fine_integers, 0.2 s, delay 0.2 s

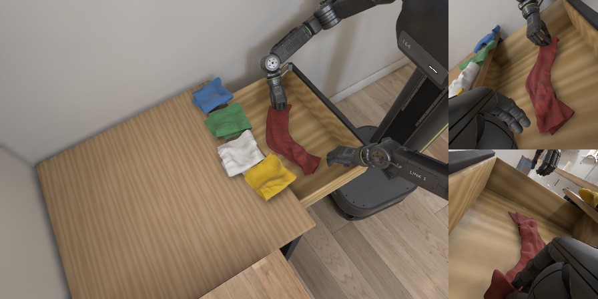R 419 -242 717, -14 16 -98, 26 96 12, 1, tips 15 25 104, 18 38 104, 3 37 105, -11 38 102, -23 39 92. L 398 111 822, 0 0 -100, -54 84 0, 30, tips 12 -18 105, 18 -61 106, 3 -61 105, -11 -61 102, -23 -62 92. Base. Camera 873 429 1802, -11 -48 -87, -92 38 -9
41927,-24228,71709,-3756,-29540,-2156,56,1452,2452,10405,1776,3840,10422,317,3696,10467,-1058,3756,10169,-2272,3942,9218,39827,11117,82211,8905,-30118,30,3022,1244,-1814,10456,1759,-6091,10566,349,-6101,10545,-1069,-6087,10245,-2267,-6246,9214,0,0,0

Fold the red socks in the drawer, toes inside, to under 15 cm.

43303,-21670,75598,-2775,-29948,-1465,0,1742,6073,8575,1479,1928,9284,471,2789,9920,-1060,3852,10172,-2264,3938,9217,39831,11135,82194,8905,-30118,30,3028,1268,-1758,10393,1756,-6108,10569,351,-6118,10550,-1066,-6093,10242,-2274,-6188,9230,-2,-3,0
